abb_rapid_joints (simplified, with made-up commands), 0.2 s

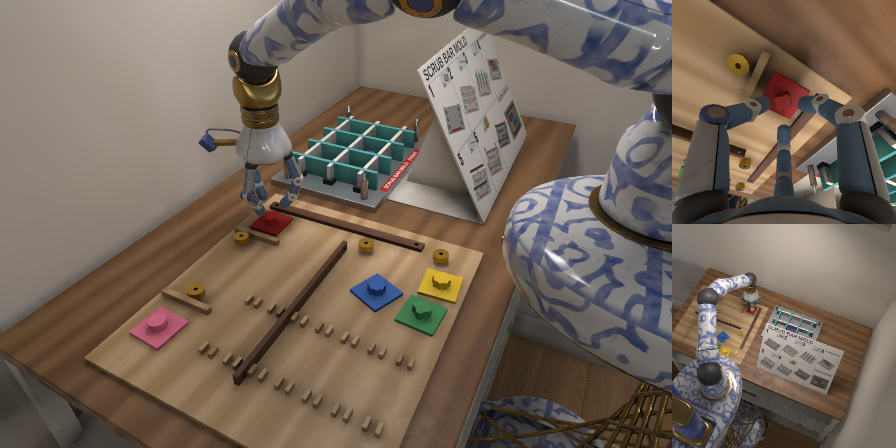R joints -32 65 -44 74 48 59 68, 626 75 59, 0 1 -100, 3 -100 -1, 38, tips 0 -27 146, 23 13 146, -23 13 147. Torso joints 575. Base. Camera 170 639 522, 40 -70 -59, -87 -48 -2
MoveAbsJ [-31.7,64.7,-43.9,74.3,47.5,59.1,68.5], v10, fine, tool0;
g_MoveTo 37.5;
Set_thumb [0.0,-26.8,146.3];
Set_index [23.5,13.5,146.2];
Set_middle [-22.9,13.2,146.6];
Set_torso [574.7];
Set_base [0.0,0.0,0.0];

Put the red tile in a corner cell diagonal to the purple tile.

MoveAbsJ [-31.6,64.9,-43.6,74.5,47.8,58.6,68.3], v30, fine, tool0;
g_MoveTo 37.8;
Set_thumb [0.0,-26.4,146.4];
Set_index [23.1,13.3,146.3];
Set_middle [-22.6,12.9,146.2];
Set_base [0.0,0.1,0.0];
